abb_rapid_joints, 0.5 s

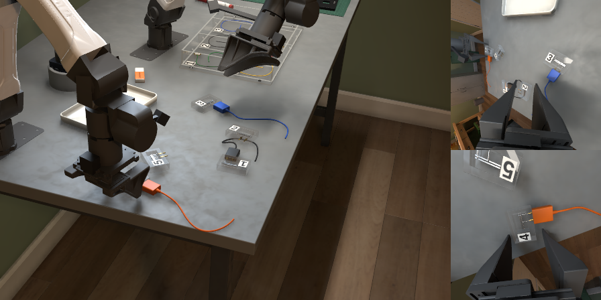R joints -7 11 118 51 89 88, 361 -292 15, 0 1 -100, 100 -10 0, 60. L joints 19 27 83 63 50 17, 375 68 112, -12 -64 -76, 2 76 -65, 34. Camera 948 -1091 746, -36 75 -55, 88 47 5
T_ROB_R: MoveAbsJ [-7.3,10.9,117.6,51.5,89.2,88.4], vmax, fine, tool0;
T_ROB_R: g_MoveTo 60.0;
T_ROB_L: MoveAbsJ [18.5,27.3,83.0,63.1,49.6,17.0], vmax, fine, tool0;
T_ROB_L: g_MoveTo 34.1;

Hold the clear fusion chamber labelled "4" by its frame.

T_ROB_R: MoveAbsJ [-7.3,10.9,117.7,51.5,89.2,88.5], vmax, fine, tool0;
T_ROB_R: g_MoveTo 29.1;
T_ROB_L: MoveAbsJ [18.6,27.4,83.0,62.8,49.2,17.2], vmax, fine, tool0;
